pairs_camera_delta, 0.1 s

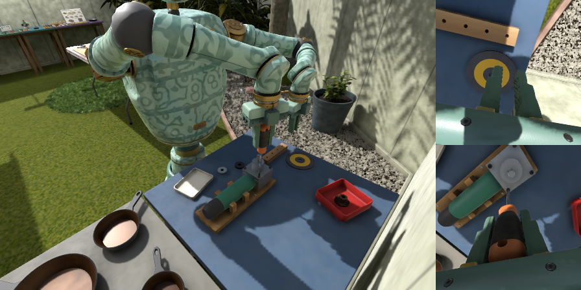R 127 -10 642, 4 82 57, 95 -22 24, 30. L 291 -65 872, 5 81 58, 73 -42 53, 16. Base. Camera 585, -5 -81 -58

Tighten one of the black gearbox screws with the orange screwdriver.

R: position x=+0 y=-3 z=-1 rotation rx=-0.7 ry=-11.4 rz=-8.2 grip=-30 | L: position x=+0 y=+0 z=+0 | base forward=+0 left=+0 turn_left=+0.0
